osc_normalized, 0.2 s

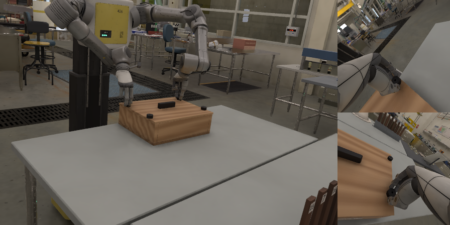R 542 -165 124, 2 0 -100, 90 -44 2, 22, tips 15 31 134, 26 69 136, 7 69 135, -11 45 66. L 561 160 125, -3 0 -100, 90 -44 -3, 21, tips 15 -31 135, 26 -69 136, 7 -68 136, -11 -45 65. Base. Camera 1679 -981 529, -69 66 -30, 67 74 10

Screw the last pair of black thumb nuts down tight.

[0.003, 0.007, 0.002, -0.008, 0.000, -0.442, 0.87, 0.000, 0.000, 0.000, 0.000, 0.000, 0.000, 0.000, 0.000, 0.000, 0.000, 0.000, 0.000, -0.007, -0.001, 0.003, 0.001, 0.005, -0.450, 0.87, 0.000, 0.000, 0.000, 0.000, 0.000, 0.000, 0.000, 0.000, 0.000, 0.000, 0.000, 0.000, 0.000, 0.000, 0.000]
